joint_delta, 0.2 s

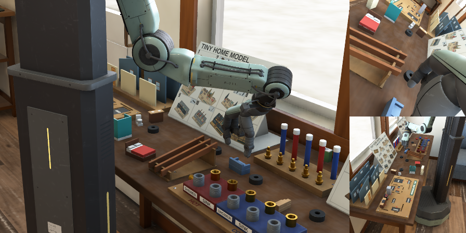R joints 70 12 74 30 -111 -127, 279 -307 61, 2 3 -100, 48 88 3, 49, tips 20 10 149, 20 102 150, 8 53 90, -13 48 79. Torso joints 826. Base. Camera -1121 -893 721, 81 46 -36, 50 -87 2

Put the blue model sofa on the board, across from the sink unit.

R504515454480524470499t500500500i500500500m500500499r500500500 B500500500
